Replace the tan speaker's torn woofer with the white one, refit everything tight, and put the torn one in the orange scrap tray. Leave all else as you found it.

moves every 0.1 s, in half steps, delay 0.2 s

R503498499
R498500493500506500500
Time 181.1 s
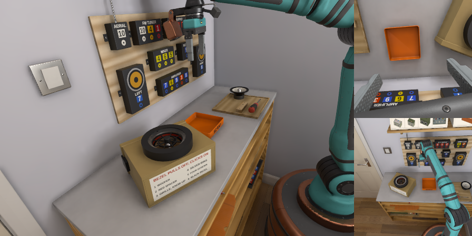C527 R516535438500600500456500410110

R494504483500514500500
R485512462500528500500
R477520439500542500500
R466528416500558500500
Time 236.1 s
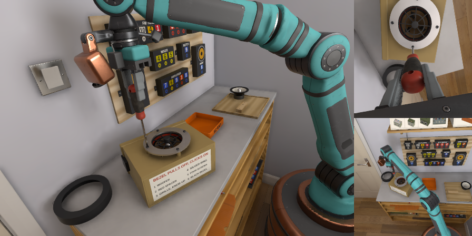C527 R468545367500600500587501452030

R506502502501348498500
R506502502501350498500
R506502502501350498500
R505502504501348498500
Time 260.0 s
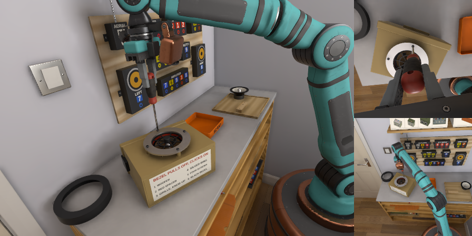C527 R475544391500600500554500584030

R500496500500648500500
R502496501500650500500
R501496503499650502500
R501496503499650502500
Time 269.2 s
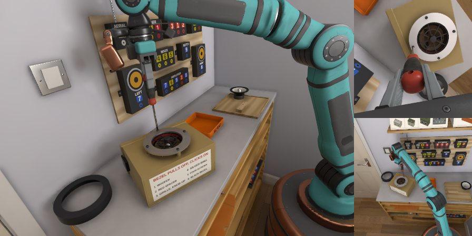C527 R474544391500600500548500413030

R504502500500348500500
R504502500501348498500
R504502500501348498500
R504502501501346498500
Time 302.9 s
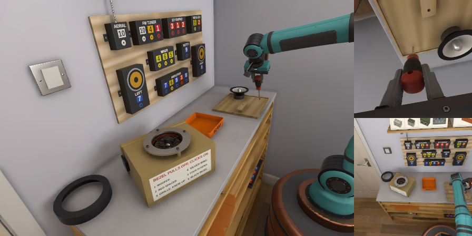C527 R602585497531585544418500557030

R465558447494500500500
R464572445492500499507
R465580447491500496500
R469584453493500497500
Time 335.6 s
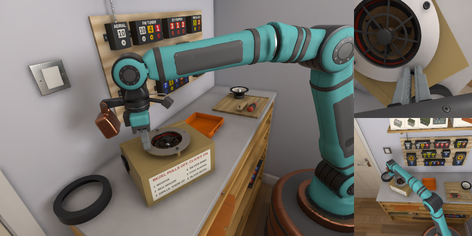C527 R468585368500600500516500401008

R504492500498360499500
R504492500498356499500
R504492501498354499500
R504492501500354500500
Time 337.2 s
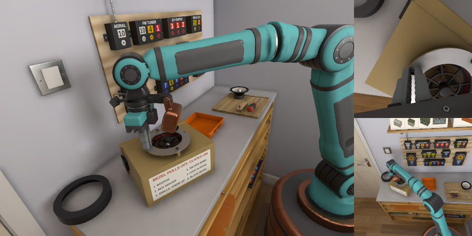C527 R468585368500600500518500598008

hold
hold
R504494501500500500510
R504496501500500500508
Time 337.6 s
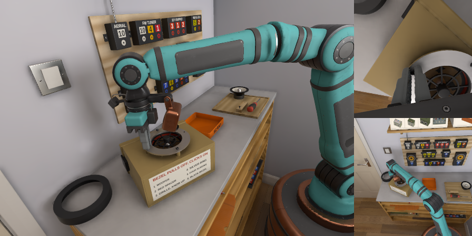C527 R468585368500600500515500599008

hold
R500502500501506498500
R500500500500540500500
R503498499500580500500
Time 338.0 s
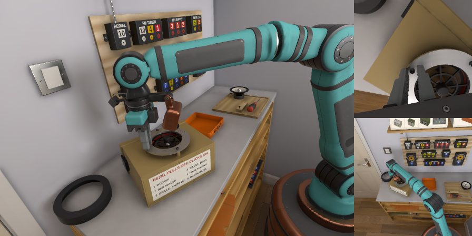C527 R469585368500600500515500599016

R503496499500612500500
R504496500500628500500
R502498501500632500500
R502498501500634500500
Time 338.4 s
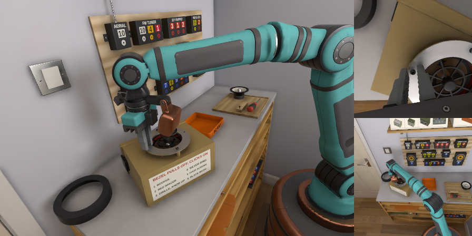C527 R469585368500600500554500584016

R502498501500634500500
R502496501500634500500
R502496501499634502500
R502496501499628502485
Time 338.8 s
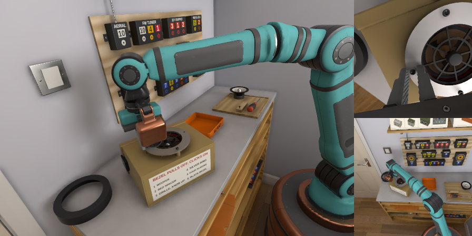C527 R468585368501600500597499526016

R502496501499594502500
R504496501500554500500
hold
R504496501500500500500
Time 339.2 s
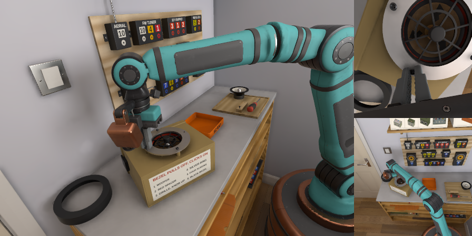C527 R468585368500600500593500464008

R504494501500462500500
R504492501500424500500
R504492501500394500500
R504492501500386500500
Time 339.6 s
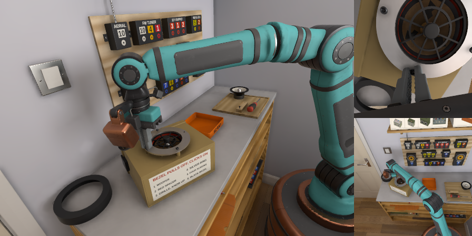C527 R468585368500600500593500463008

R504492501500412500500
hold
hold
hold
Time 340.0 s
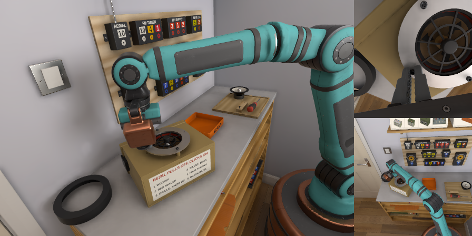C527 R468585368500600500598500519008

hold
hold
R502484501
R502470501
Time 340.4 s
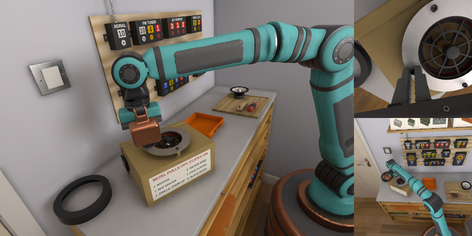C527 R468585368501600500596499527008

R502454501
R504448501
R509448506500504500500
R516454515500510500500
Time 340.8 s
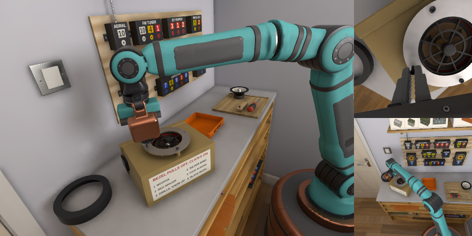C527 R468580368500600500596500527008

R534466535500524500500
R553476555500540500500
R574488579500558500500
R591496596500570500500
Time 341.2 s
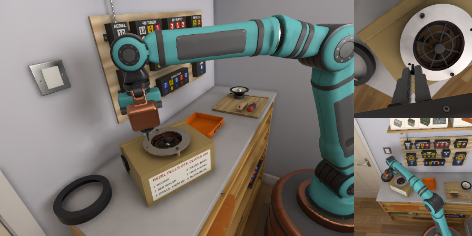C527 R471574371501600500598499520008

R601502604500578500500
R603504609500582500500
R605504610502582501500
R605504610502582501500
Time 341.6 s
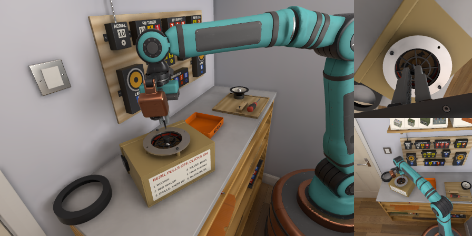C527 R487574388500600499597499477008

R605506610502582501500
R605510610500582500500
R605516610500582500500
R605520610500582500500
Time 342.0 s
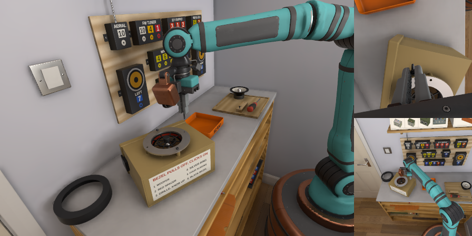C527 R501575403500600500580500441008

R604524607503582499500
R604528607503582499500
R604528607503580499500
R603528609500580500500
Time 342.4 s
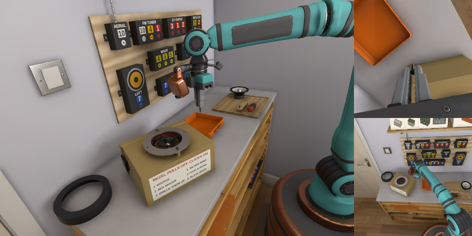C527 R519579423500600499541499409008

R601528609500580500500
R601530609500580500500
R602530607503580499500
R604530607503580499500
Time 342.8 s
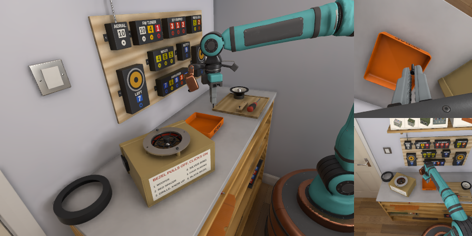C527 R535584440500600499497499400008

R603528609503582499500
R603528609503582499500
R601528609503580499500
R601528609503580499500
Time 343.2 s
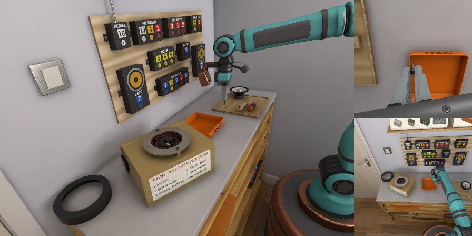C527 R551589457499600499454499411008

R601530609501580498500
R600530606501580498500
R593532597501574498500
R582534586503564499500
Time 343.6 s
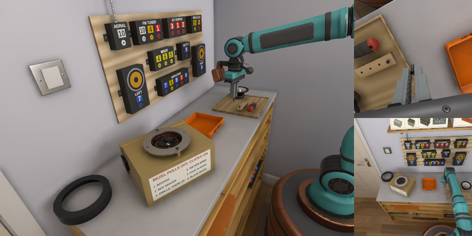C527 R566594475499600499420499440008

R559538562503546499500
R540540541503530499500
R520530521
hold
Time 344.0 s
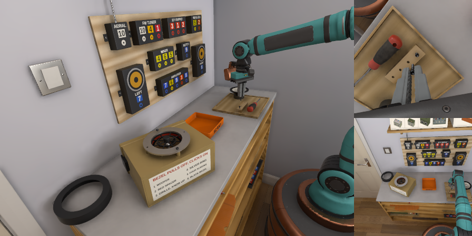C527 R576600485499600499406499465008

hold
hold
hold
hold
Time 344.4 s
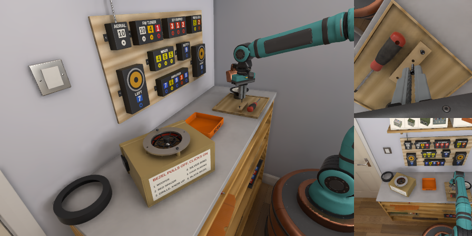C527 R578603487500600500405500469008

hold
R501498498
R499498497
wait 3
R502510501
R502520501
R501526503
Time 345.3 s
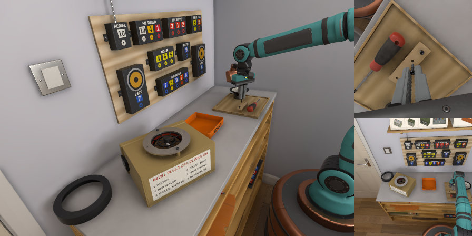C527 R578603487500600500405500469008

R502526501
R502522501
R501520498
hold
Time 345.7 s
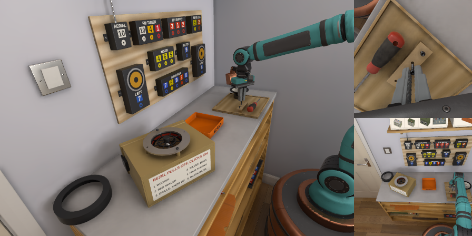C527 R578607488500600500405500469008

R501506498
hold
hold
hold
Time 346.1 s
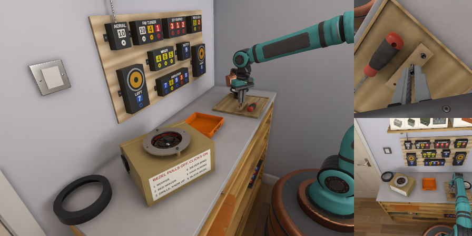C527 R578609488500600500405500469008

R503504499
R503510499
R503516499
R501518498
hold
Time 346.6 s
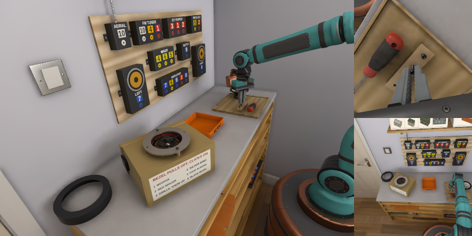C527 R578610488500600500405500469008

hold
hold
hold
R503498499500500500511
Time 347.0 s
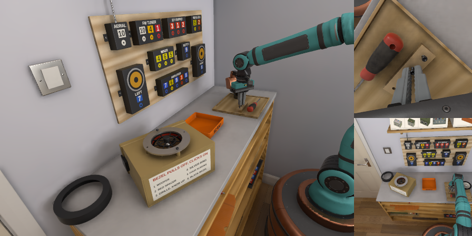C527 R578613488500600500405500469008

hold
hold
hold
hold
hold
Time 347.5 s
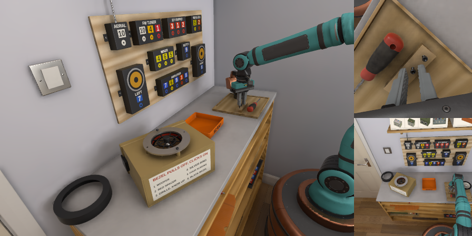C527 R578613488500600500405500469019

hold
hold
hold
hold
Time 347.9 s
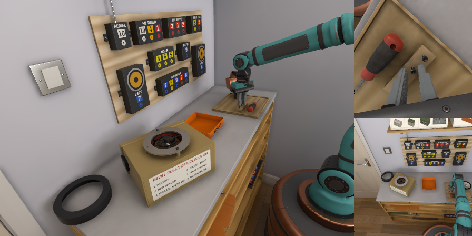C527 R578613488500600500405500469019

hold
hold
hold
hold
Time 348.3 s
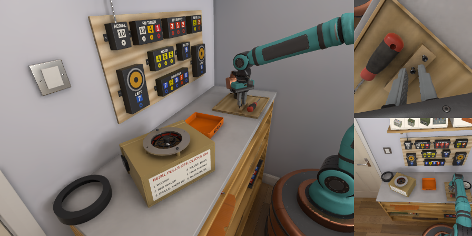C527 R578613488500600500405500469019

R500484500
R499468497
R489456489500504500500
R475450475500510500500
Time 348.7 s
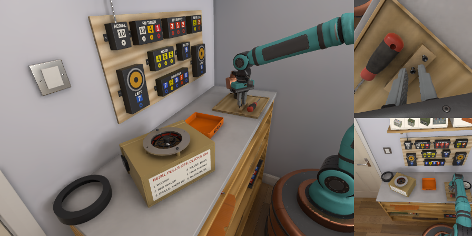C527 R578612488500600500405500469019

R452452453500520500500
R429456434500530500500
R412460418500538500500
R403462408500542500500
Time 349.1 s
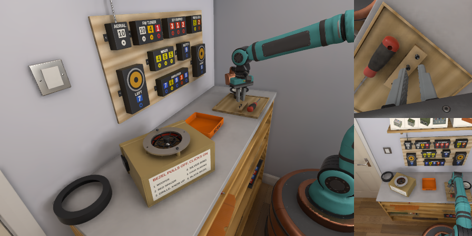C527 R573605483500600500403500475019

R400464405499542502500
R399464402499544502500
R397466402499544502500
R395466401497544501500
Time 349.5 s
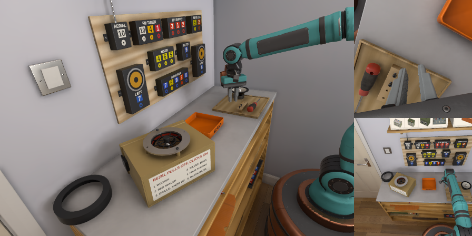C527 R560599471500600501400500494019

R395466401497544501500
R396466403497544501500
R396464403499544502500
R397464402500544500500
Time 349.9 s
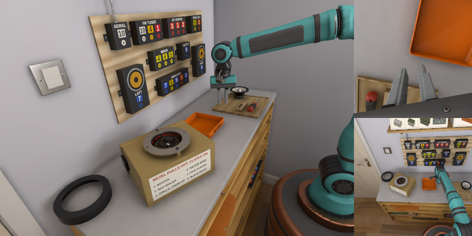C527 R543594456500600500402500518019

R395464401500544500500
R395466401499544502500
R394466403497544501500
R396466403497544501500
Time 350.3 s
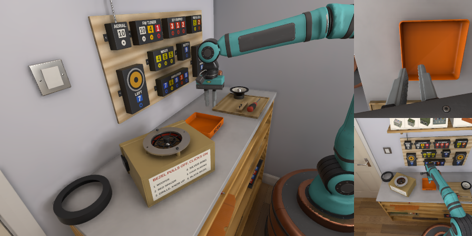C527 R527589441500600501409500541019

R396468403497544501500
R395472401499544502500
R395478401499544502500
R395482401499544502500
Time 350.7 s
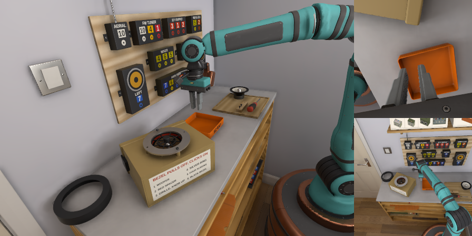C527 R508583423500600500424500564019

R394486403498544499500
R396488403498544499500
R399490407497544501500
R408492412499540502500
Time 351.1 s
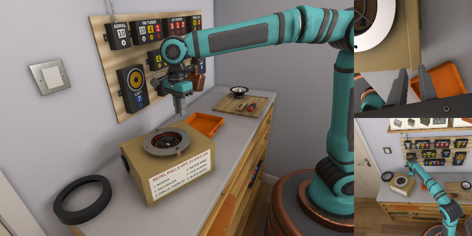C527 R493581410500600501439499579019

R425492428499532502500
R446494446499524502500
R467494470
R484496485
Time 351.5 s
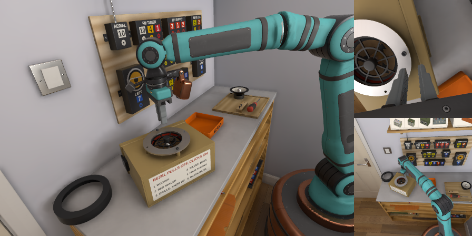C527 R478580395500600501458500591019

hold
R501498498500502500500
hold
hold
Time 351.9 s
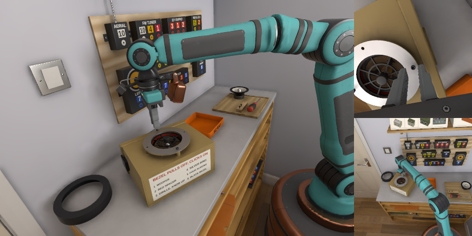C527 R473579391500600500464500593019

hold
R504496501
hold
R506496502
R505496504
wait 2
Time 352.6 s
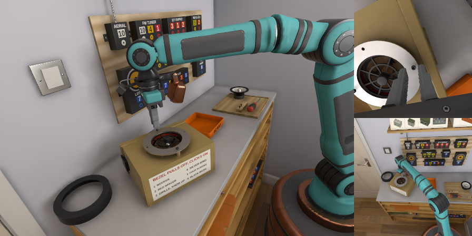C527 R473580391500600500465500594019

R504496501
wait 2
R504508501
R506520502
R506530502
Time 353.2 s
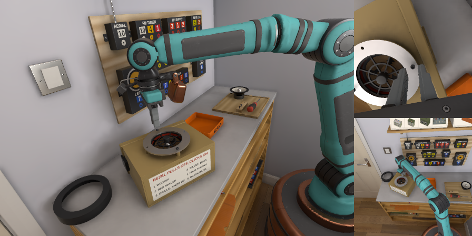C527 R474579392500600500465500594019

R506530502
R504520501
R504510501
hold
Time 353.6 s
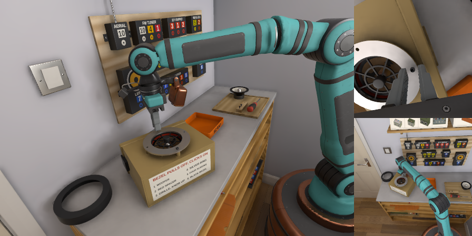C527 R474583392500600500465500594019

hold
R504498501500500500482
hold
hold
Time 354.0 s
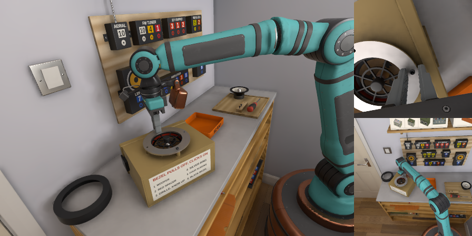C527 R474585392500600500465500594019

hold
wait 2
R502496501500454500500
R502494501500408500500
R501492503498370499500
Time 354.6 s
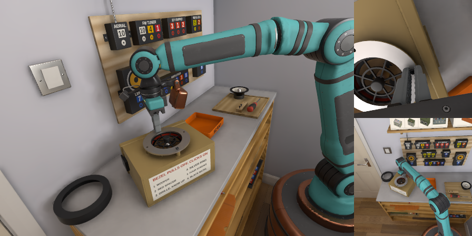C527 R474585392500600500464500593008

R501492503498356499500
R501492503498352499500
R502492501500350500500
R502492501500350500500
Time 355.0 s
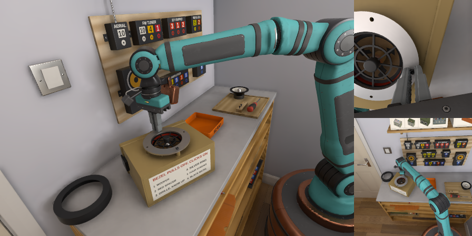C527 R474585392500600500414500550008

R500492500500350500500
R500492500500350500500
R500492500500350500500
R502492501498350499500
